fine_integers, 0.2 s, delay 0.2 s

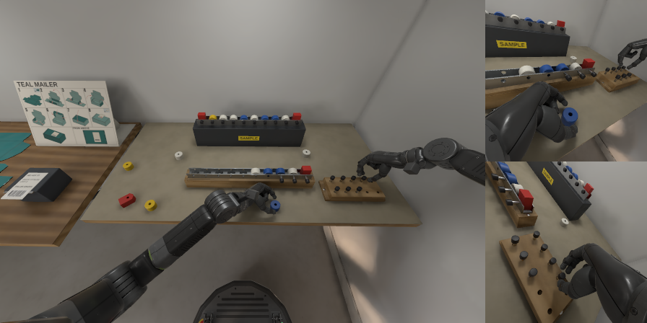R 494 -470 69, -3 5 -100, 87 49 0, 19, tips 15 30 124, 24 65 125, 6 63 125, -10 40 66, -22 39 60. L 402 -112 30, -13 -73 -67, -98 18 -1, 29, tips 15 -16 125, 15 -76 126, 7 -43 74, -10 -40 66, -21 -39 60. Base. Head 0 45. Camera 92 -3 585, 68 0 -73, 0 -100 0
49421,-46966,6950,-15686,-26661,-391,1894,1488,3012,12423,2365,6477,12493,638,6334,12493,-980,4028,6595,-2173,3941,5955,40192,-11187,2957,15387,-18542,6931,2856,1487,-1616,12460,1470,-7614,12552,655,-4329,7371,-981,-3985,6595,-2103,-3872,6002,0,0,0,-13,7833

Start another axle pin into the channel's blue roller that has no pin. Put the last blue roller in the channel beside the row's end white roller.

49423,-46948,6173,-15704,-26667,-401,690,1496,3651,12427,2367,5844,12498,638,5671,12499,-981,4031,6610,-2155,3942,5959,40205,-11256,1601,15392,-18541,6985,1718,1496,-2350,12462,1477,-6652,12555,656,-4330,7383,-986,-3993,6536,-2078,-3863,6009,-3,13,-2,-14,7830
